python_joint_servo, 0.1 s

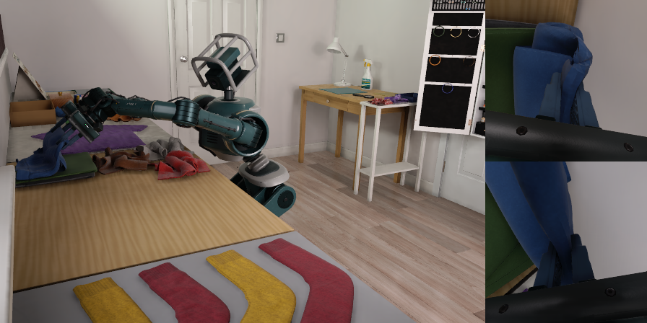R joints 96 16 -74 66 46 -72 -40, 717 -85 929, 81 0 -58, 58 0 81, 13. L joints 114 18 -108 69 68 -58 -31, 712 102 924, 81 2 -58, 58 -6 81, 12. Torso joints 146. Base. Camera 806 1706 1337, -42 -85 -30, -90 44 1
right.servo_j([1.668, 0.274, -1.289, 1.153, 0.811, -1.257, -0.693])
right.gripper.move(0.013)
left.servo_j([1.995, 0.311, -1.881, 1.206, 1.192, -1.006, -0.533])
left.gripper.move(0.012)
torso.move(0.146)
base.move(0.000, 0.000, 0.000)

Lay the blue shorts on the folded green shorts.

right.servo_j([1.654, 0.294, -1.287, 1.201, 0.832, -1.300, -0.684])
right.gripper.move(0.008)
left.servo_j([1.995, 0.325, -1.879, 1.242, 1.215, -1.043, -0.528])
left.gripper.move(0.006)
